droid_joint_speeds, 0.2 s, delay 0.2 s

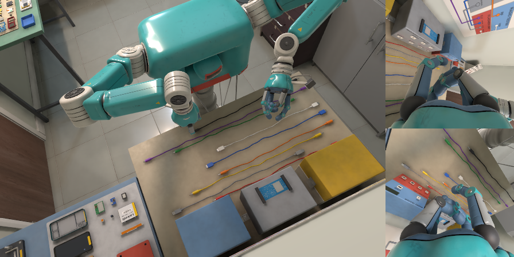R joints 110 60 -72 108 119 -97 -16, 383 -166 289, 0 0 -100, 0 100 0, 0, tips 0 23 80, 14 0 123, 0 -5 96, -14 0 123. L joints 132 68 -111 131 45 -34 -61, 479 86 320, 73 -52 -45, 58 13 80, 0, tips 0 -24 80, 14 0 123, 0 4 97, -13 0 123. Torso joints 423. Base. Camera 774 -205 1021, -46 6 -89, 36 92 -13

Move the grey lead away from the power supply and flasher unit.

[-0.01, 0.00, -0.01, 0.02, -0.01, 0.02, 0.01, 1.00, 0.000, 0.000, 0.000, 0.000, 0.000, 0.000, 0.000, 0.001, -0.006, 0.000, 0.000, 0.000, -0.12, -0.08, 0.01, 0.18, 0.68, -0.89, 0.30, 1.00, 0.000, 0.000, 0.000, 0.000, 0.000, 0.000, 0.000, 0.000, 0.000, 0.000, 0.000, 0.000, 0.008, 0.000, 0.000, 0.00]
